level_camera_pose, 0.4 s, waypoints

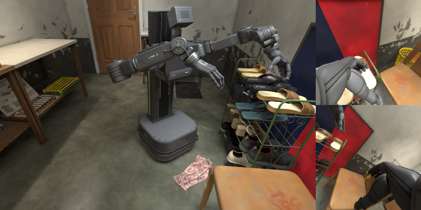R 217 301 635, 26 96 -14, 81 -30 -50, 76, tips 12 -5 104, 17 83 105, 4 84 105, -11 84 103, -23 82 89. L 558 297 742, -28 80 -53, -96 -22 18, 76, tips 13 5 104, 17 -84 105, 3 -83 105, -11 -84 102, -23 -84 88. Base. Camera 1166, 0 53 85, 100 -1 0
R554575409526596486581470450076t500500500i500500500m500500500r500500500l500500500 L640574435472580447404478518076t500500500i500500500m500500500r500500500l500500500 B500500500

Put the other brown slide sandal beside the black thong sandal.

done
